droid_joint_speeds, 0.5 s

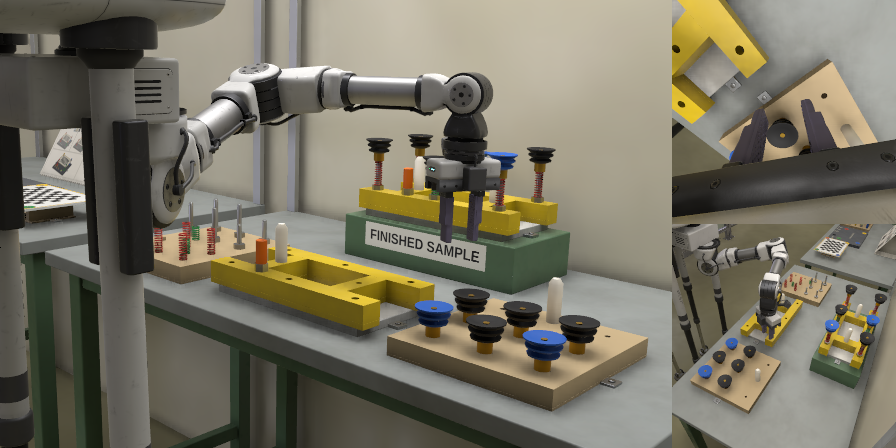R joints -27 108 87 98 72 91 41, 702 -209 116, 0 1 -100, 92 -40 -1, 38. Torso joints 617. Base. Camera -397 -976 407, 71 67 -21, 69 -72 2

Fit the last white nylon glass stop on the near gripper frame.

[0.67, -0.06, 0.17, -0.69, 0.07, 0.04, 0.04, 0.66, 0.000, 0.000, 0.000, 0.000]
